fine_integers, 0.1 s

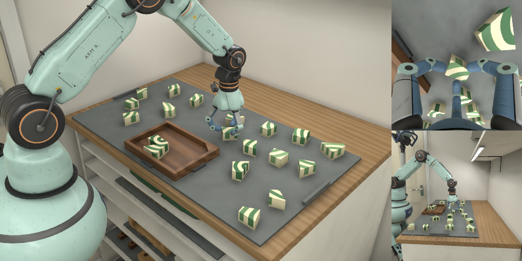R 544 -89 917, 0 0 -100, 70 -72 0, 41, tips 0 -29 133, 25 14 133, -25 14 133. Base. Camera -277 -825 1592, 58 63 -52, 72 -69 -3
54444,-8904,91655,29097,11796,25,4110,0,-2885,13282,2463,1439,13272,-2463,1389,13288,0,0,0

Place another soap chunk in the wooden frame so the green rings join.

54445,-8903,91553,29097,11796,25,1787,0,-2022,13281,1648,948,13266,-1646,934,13279,-21,14,-1
